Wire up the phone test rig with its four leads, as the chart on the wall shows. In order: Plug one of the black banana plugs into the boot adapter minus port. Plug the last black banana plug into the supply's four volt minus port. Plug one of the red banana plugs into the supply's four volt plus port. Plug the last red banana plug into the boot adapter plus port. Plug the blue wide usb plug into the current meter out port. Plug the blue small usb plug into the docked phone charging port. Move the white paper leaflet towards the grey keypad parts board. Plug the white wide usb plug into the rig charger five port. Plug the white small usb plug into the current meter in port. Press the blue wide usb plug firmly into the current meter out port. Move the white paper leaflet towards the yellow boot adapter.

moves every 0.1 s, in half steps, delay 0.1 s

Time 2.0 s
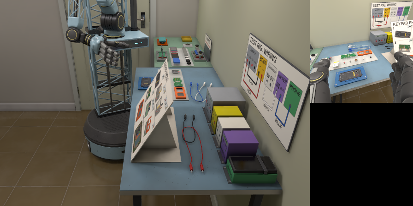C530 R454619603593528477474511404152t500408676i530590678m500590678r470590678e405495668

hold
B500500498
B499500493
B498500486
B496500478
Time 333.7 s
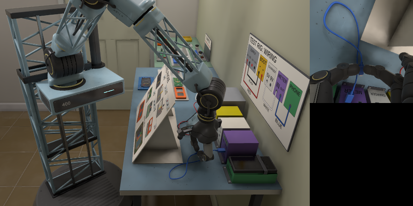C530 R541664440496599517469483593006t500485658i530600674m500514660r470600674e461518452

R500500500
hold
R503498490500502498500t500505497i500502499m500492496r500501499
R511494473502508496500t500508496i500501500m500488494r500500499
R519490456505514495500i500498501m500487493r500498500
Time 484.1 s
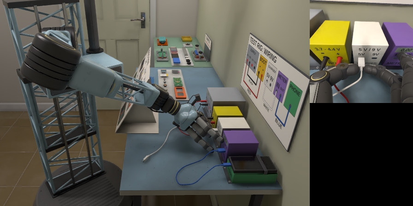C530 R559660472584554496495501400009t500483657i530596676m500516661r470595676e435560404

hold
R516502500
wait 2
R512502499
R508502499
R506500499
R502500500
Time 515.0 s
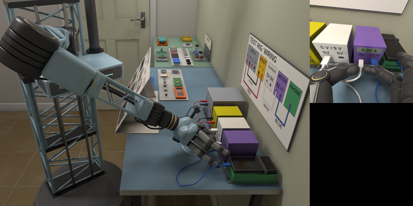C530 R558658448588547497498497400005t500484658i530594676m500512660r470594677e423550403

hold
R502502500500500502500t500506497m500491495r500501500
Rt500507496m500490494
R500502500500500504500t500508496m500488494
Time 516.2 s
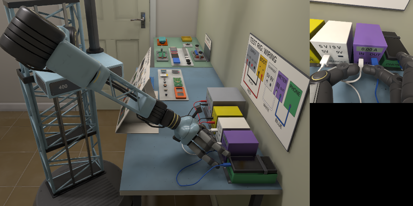C530 R558659448586552497498497400005t500484658i530594676m500512660r470594677e427544406

Rt500506496m500491495
Rt500504497m500494496
hold
hold
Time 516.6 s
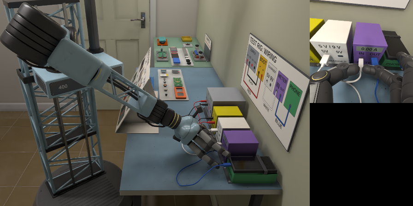C530 R558659448585553497498497400005t500484658i530594676m500512660r470594677e427543406

R502502500500500502500
hold
R502502500500500502500
R502500500500500502500t500505497m500492496r500501500
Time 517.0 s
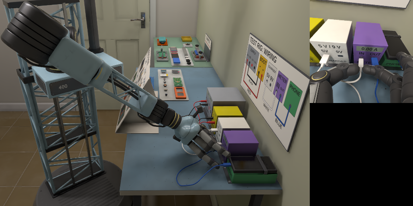C530 R558659448585553497498497400006t500484658i530594676m500513660r470594677e428543407

R502500500t500504498m500493497
R504500500500500502500t500505498
Rt500506497m500491496
R504500500m500490495
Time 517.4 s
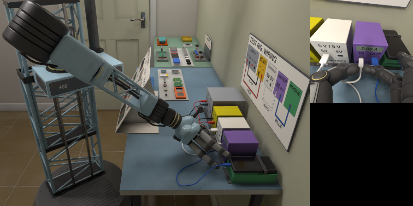C530 R558660448584554497498497400006t500484658i530594676m500513660r470595676e429542407

Rt500507496m500489494
R504500500t500508496m500487494
Rt500509495m500486492
hold
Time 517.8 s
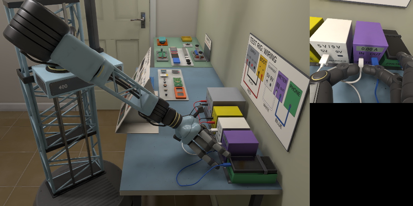C530 R558660448584555497498497400006t500484658i530594676m500513660r470595677e429541407

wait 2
R502500500
R500500500500498500500
R500500500502498502500
R500500500502498502500t500508496m500488494r500499500
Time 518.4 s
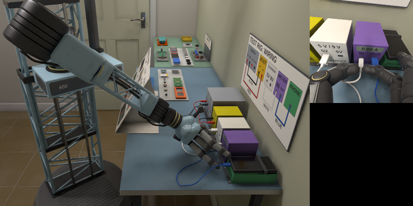C530 R558660448584555497499497400005t500484658i530594676m500512660r470595677e429541407

R502500500502498500500t500505497m500492496
Rt500504498m500493497
R502500500500496500500t500505497
hold
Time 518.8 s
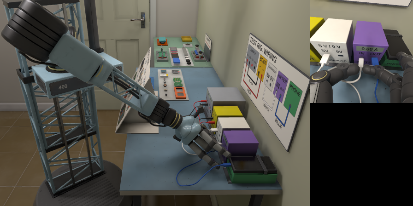C530 R558660448583555499500498400005t500484658i530594676m500512660r470594677e428541407

Rm500492496
Rt500506496m500491495
R502502500t500507496m500489494
Rt500508496m500488494r500501500
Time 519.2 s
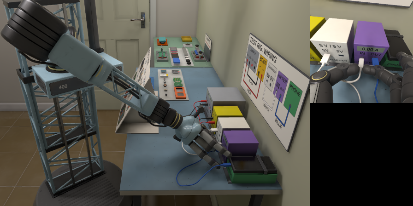C530 R558659448583555500501498400005t500484658i530594676m500512660r470594677e428541407

Rt500509495m500487493
R502500498m500486493
hold
hold
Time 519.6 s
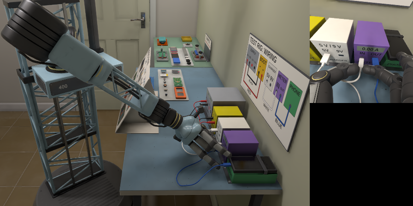C530 R558660448583555500501498400005t500484659i530594676m500512660r470595676e428541407

hold
R502500500
hold
R502500500500502500500
R502500500502502500500
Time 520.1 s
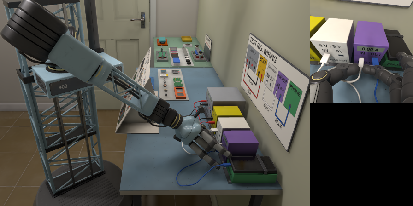C530 R558660448583555500501498400005t500484659i530594676m500512660r470595677e428541407

R502500500504504498500
hold
R502500498504502498500
hold
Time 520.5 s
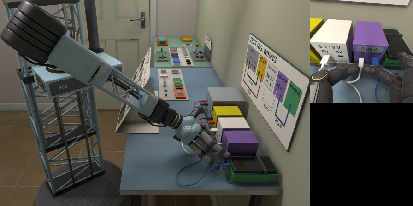C530 R558660448584555499499500400005t500484659i530594676m500512660r470595677e428542407

R502500498504502498500
R502500498504502498500
R502500498502500500500
hold
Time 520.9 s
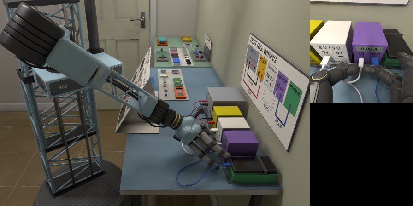C530 R558659448584554500499503400005t500484659i530594676m500512660r470595677e426544406

R502500498498500502500
R504500498496500502500
hold
hold
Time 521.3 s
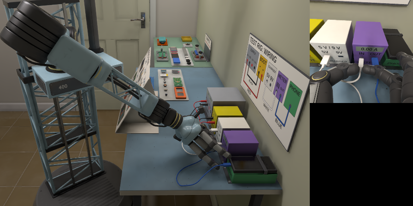C530 R558659448583555500499501400005t500484659i530594676m500512660r470595677e427542407

hold
hold
hold
R502502496498498500500
hold
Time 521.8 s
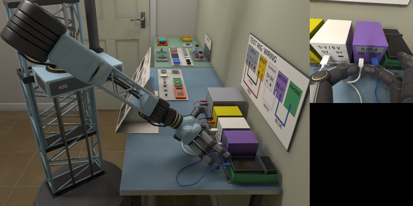C530 R558659448583555500499501400005t500484659i530594676m500512660r470595677e428542407

hold
R504500498500498500500
hold
R506500499
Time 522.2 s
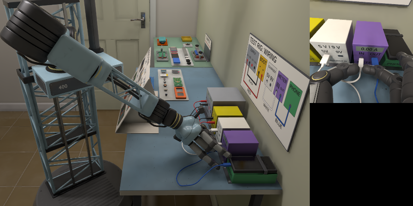C530 R558660448583555500501500400005t500484659i530594676m500512660r470595677e427542407

R506502499
R506502499
R508502499
R508502499498502502500
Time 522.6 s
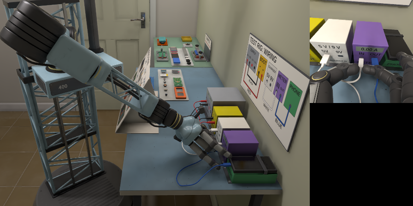C530 R558660448583555501501500400005t500484658i530594676m500512660r470595677e427542407

hold
hold
hold
Rt500511494m500484491
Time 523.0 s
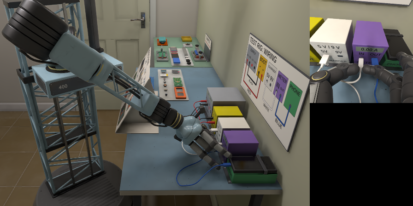C530 R559660448583556500500499400005t500484658i530594676m500512660r470595677e428541408

Rt500513493m500481489
R508500499498502500500m500481488
R508500499498504502500
R510500499498504502500
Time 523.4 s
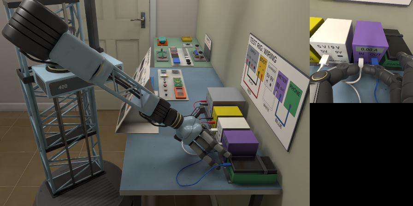C530 R559660448583556499500499400005t500484658i530594676m500512660r470595677e429540408

R510500499498504502500
R510500497
R512500497498502502500
R512500497498504502500
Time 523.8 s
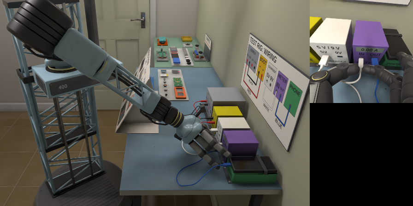C530 R559660448582557497498498400005t500484658i530594676m500512660r470595677e431538409

R514502498
R514502498498502502500
hold
hold
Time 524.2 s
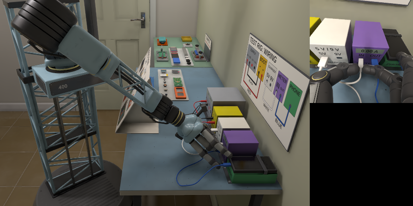C530 R560660448581558495497497400005t500484658i530594676m500512660r470595677e434536411

R508502499
R510500499
hold
R512502499
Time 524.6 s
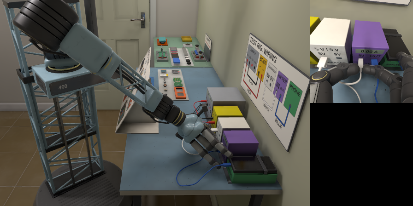C530 R560659448581558495496496400005t500484658i530594676m500512660r470595677e435536411

R512502499
hold
R510502499
R508502499
R504500498
R500500498
R498500500
R496500500
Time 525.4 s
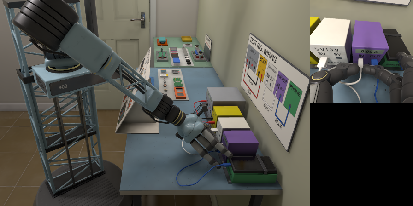C530 R560659448581558495496496400005t500484658i530594676m500512660r470595677e434536411

R494502499t500511493m500482489r500499500
Rt500508495i500499501m500488493
Rt500509495i500499500m500486492
Rt500510494m500484491
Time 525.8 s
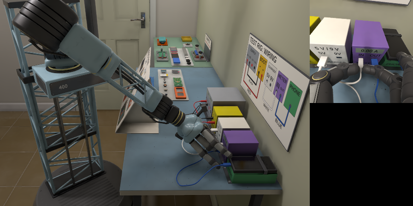C530 R559660448581558495496496400005t500484659i530594677m500512661r470594677e434536411

Rt500511493m500483489
Rt500512492i500501500m500481488
Rt500513492m500480487
Rt500507496m500490494
R498498500t500499500i500499500m500499500
Rm500501500
Rt500499500
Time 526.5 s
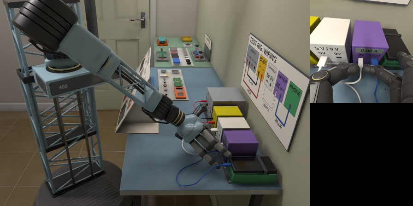C530 R559660448581558495496496400005t500484659i530594677m500512661r470594677e434536411

Rt500498500m500502500
Rt500497500i500512494m500504500r500512494
R500496500t500496499i500517491m500506499r500519489
R498486500i500521488m500504499r500520488
R496478500500500502500i500516490r500518488
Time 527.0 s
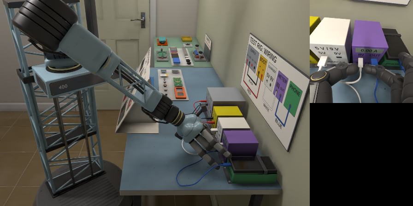C530 R559659448581558495496496400010t500482659i530599674m500515661r470599674e434535411

R492472499500500504500i500512491r500515489
R486468498497500512500i500510492r500514489e502432534
R478458495496502520500r500512489e505404555
R476456497495502522500r500510491e512392568
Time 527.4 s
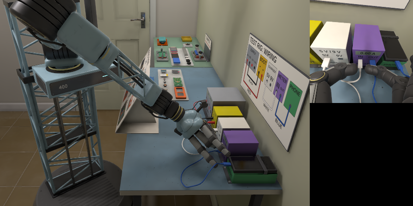C530 R558655448580560495497496400015t500479658i530618662m500518660r470618662e433528414

R480462500496500518500i500502498r500504496e516402568
R488476499496500514500r500499502e516432552
R494488499i500501499r500496504e511464529
Re505488511
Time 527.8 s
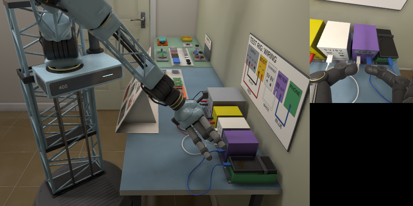C530 R553647447571570492497493400015t500479658i530624657m500518660r470628653e435510426

R500500500
hold
R500502496t500499500m500502500
R506512485504496497500
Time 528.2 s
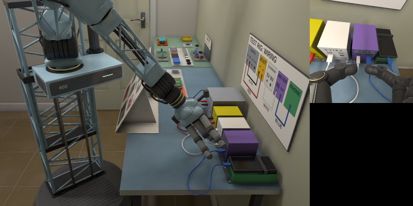C530 R553647447570571492496492400015t500479658i530624657m500518660r470623658e435508427

R514524471509490493500r500502498
R517534458511488489500t500499500
R519538458512488487500
R516536472507492489500
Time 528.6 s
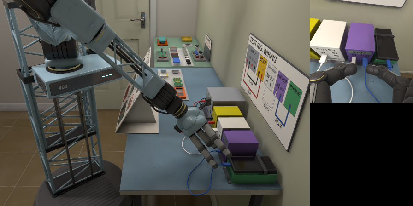C530 R556652441574567500502498400018t500478658i530624657m500520660r470623659e430519419

R510532483505496495500
R507528495
R506524501
R504516500
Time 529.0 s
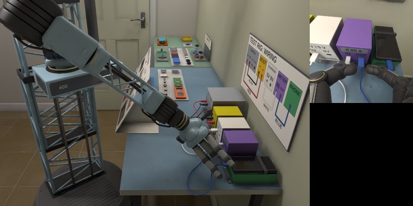C530 R558658438576565504505501400018t500478658i530625657m500520660r470623659e426533410

hold
hold
hold
Rt500504500m500496500r500502498
R500502500500500498500t500505500m500495500
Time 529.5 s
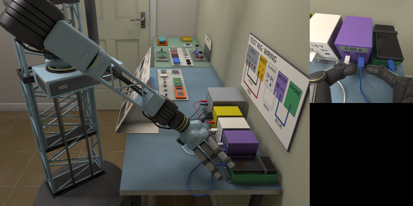C530 R559659438576565504505501400018t500478658i530625657m500520660r470623659e427535410

Rm500495500
Rt500504500m500495500
Rt500503500m500495500
Rt500501499i500500501m500497498
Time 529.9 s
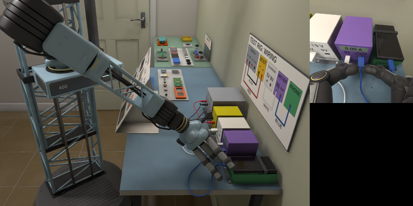C530 R559660438577564504505501400010t500482658i530625657m500515661r470622659e426536409

Rt500506497i500497503m500489494r500499500
Rt500511494i500493506m500482489r500496503
Rt500512493i500493506m500480488r500493506
R502500500i500492506r500494505
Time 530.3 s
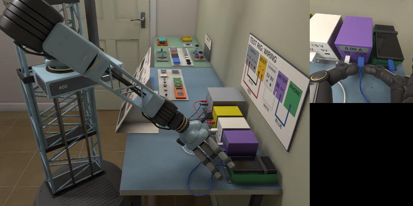C530 R559660438577564504505501400009t500482658i530621660m500514661r470616664e426536409

R504500500500502500500t500513493i500492506r500495504
R506500501i500492506r500495503
R508500501500502500500i500492505
R508500501500502500500i500492505r500498501
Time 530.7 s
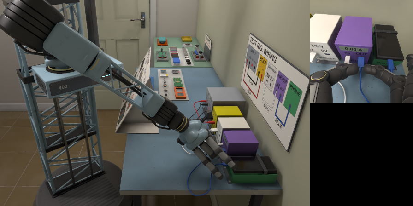C530 R559660439577564504504501400009t500482658i530612667m500514661r470609669e426536409

R510500501i500492505r500494503
R510500501t500513492i500492505m500479487r500493504
Ri500492505m500479488r500493504
R512502501500502500500i500494503r500493503
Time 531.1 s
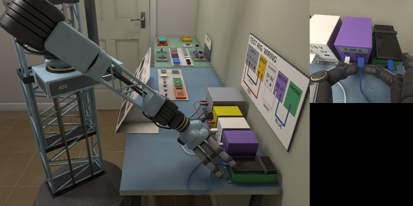C530 R559660439577564503503501400009t500482659i530602673m500514661r470604672e427535409

hold
R514500500
Ri500498501r500496502
hold
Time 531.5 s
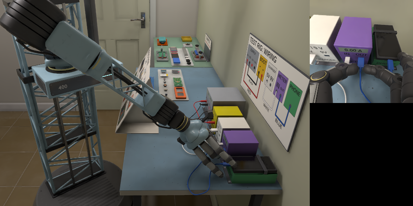C530 R560659439577564503502502400009t500482659i530597675m500514660r470598675e428535410

hold
hold
R504502500
hold
